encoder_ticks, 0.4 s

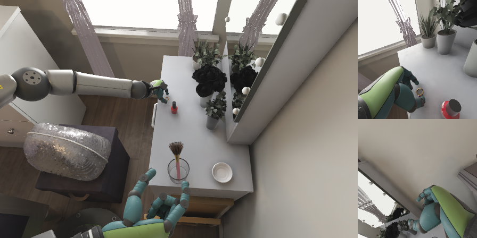R joints 126 37 -132 134 -163 77 21, 558 -104 429, 74 61 -27, 63 -77 -1, 34, tips 15 13 124, 15 80 125, 6 44 74, -10 40 66, -21 39 59. L joints 71 22 -116 33 59 -30 110, 776 336 17, 32 -25 -92, -60 -80 1, 21, tips 15 -22 124, 15 -72 125, 6 -44 74, -10 -40 66, -22 -39 60. Camera 526 -188 824, 26 42 -87, 86 -51 2
3484,2464,543,3570,190,2921,2289,34,15,13,124,15,80,125,6,44,74,-10,40,66,-21,39,59,2854,2294,728,2421,2715,1707,3294,21,15,-22,124,15,-72,125,6,-44,74,-10,-40,66,-22,-39,60

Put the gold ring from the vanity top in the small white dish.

3484,2464,542,3570,190,2922,2289,33,15,13,124,15,80,125,6,44,73,-10,40,65,-22,39,60,2849,2291,733,2412,2716,1709,3288,21,15,-22,124,15,-72,125,6,-44,74,-10,-40,66,-21,-39,60
